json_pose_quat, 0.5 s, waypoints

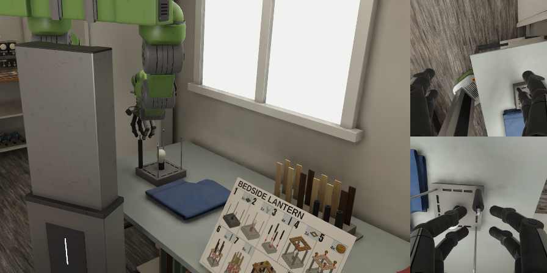R 533 112 196, 0 0 -100, 37 93 1, 33, tips 19 -24 146, 18 25 147, -18 24 146, -18 -25 147. L 470 423 339, 0 -1 -100, 75 -66 0, 126, tips 18 74 147, 18 -74 147, -18 -74 147, -18 74 147. Base. Camera -1012 -714 826, 89 30 -34, 34 -94 4
{"right": {"position": [0.533, 0.112, 0.196], "rotation": [0.002, 0.191, 0.982, 0.002], "gripper": 0.033, "thumb": [0.019, -0.024, 0.146], "index": [0.018, 0.025, 0.147], "middle": [-0.018, 0.024, 0.146], "ring": [-0.018, -0.025, 0.147]}, "left": {"position": [0.470, 0.423, 0.339], "rotation": [0.003, 0.911, 0.413, -0.003], "gripper": 0.126, "thumb": [0.018, 0.074, 0.147], "index": [0.018, -0.074, 0.147], "middle": [-0.018, -0.074, 0.147], "ring": [-0.018, 0.074, 0.147]}, "base": [0.000, 0.000, 0.000]}

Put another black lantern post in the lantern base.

{"right": {"position": [0.518, 0.017, 0.241], "rotation": [-0.001, 0.104, 0.995, 0.000], "gripper": 0.031, "index": [0.018, 0.024, 0.147], "middle": [-0.018, 0.023, 0.146], "ring": [-0.018, -0.025, 0.146]}, "left": {"rotation": [-0.001, 0.912, 0.411, -0.002]}}
